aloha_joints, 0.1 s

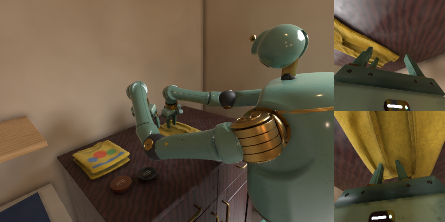R joints 85 -8 -54 40 79 -120 78, 657 -33 26, 19 -12 -97, 0 99 -13, 34. L joints 76 17 -33 72 108 -133 19, 633 145 97, 15 -34 -93, 91 42 -1, 88. Torso joints 273. Base. Camera -73 672 487, 69 -64 -35, -70 -72 -6
[1.326, 0.296, -0.568, 1.258, 1.880, -2.326, 0.323, 0.80, 1.492, -0.147, -0.936, 0.700, 1.381, -2.100, 1.366, 0.31, 0.273, 0.000, 0.000, 0.000]

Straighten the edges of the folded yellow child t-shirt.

[1.326, 0.296, -0.568, 1.258, 1.881, -2.326, 0.323, 0.80, 1.484, -0.147, -0.941, 0.698, 1.371, -2.083, 1.358, 0.31, 0.273, 0.000, 0.000, 0.000]
